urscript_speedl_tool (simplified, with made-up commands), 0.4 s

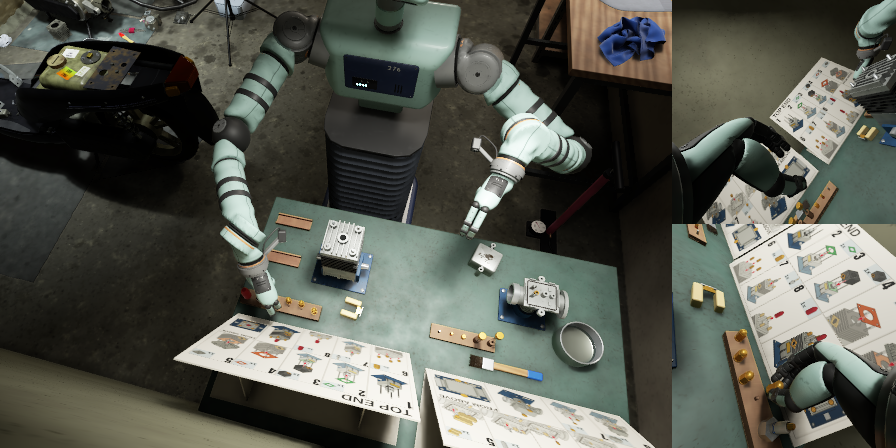R -156 910 270, 0 100 0, 31 0 -95, 6, tips 13 29 104, 20 47 105, 5 47 105. L 263 727 372, -23 90 -37, 46 43 78, 37, tips 12 -14 105, 17 -64 105, 4 -64 106. Base. Camera 969, -1 89 46, 100 1 0

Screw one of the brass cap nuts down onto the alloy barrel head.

right: speedl(in_tool([0.134, 0.000, -0.184, -0.01, 0.01, -0.63]), a=5)
right: rq_move(255)
right: set_thumb([0.000, 0.000, 0.000])
right: set_index([0.000, 0.000, 0.000])
right: set_middle([0.000, 0.000, 0.000])
left: speedl(in_tool([0.000, 0.000, 0.000, 0.00, 0.00, 0.00]), a=5)
left: rq_move(138)
left: set_thumb([0.000, 0.000, 0.000])
left: set_index([0.000, 0.000, 0.000])
left: set_middle([0.000, 0.000, 0.000])
set_base([0.000, 0.000, 0.000])
